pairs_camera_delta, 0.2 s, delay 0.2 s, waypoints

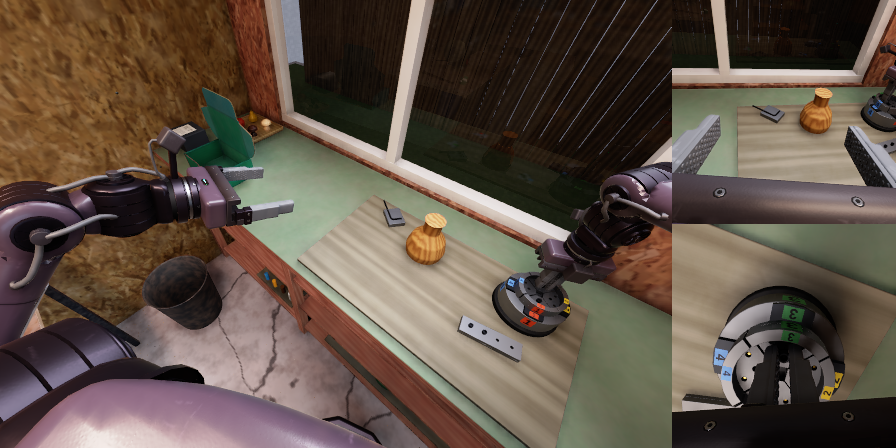R 482 137 601, 0 67 74, 95 22 -20, 8. L -117 -63 465, 78 -19 60, 58 58 -58, 110. Base. Camera 636, 0 -68 -74

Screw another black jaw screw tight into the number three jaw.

R: position x=+0 y=+1 z=+1 rotation rx=+0.0 ry=+36.6 rz=+39.8 grip=-8 | L: position x=+0 y=+0 z=+1 | base forward=+0 left=+1 turn_left=+0.0
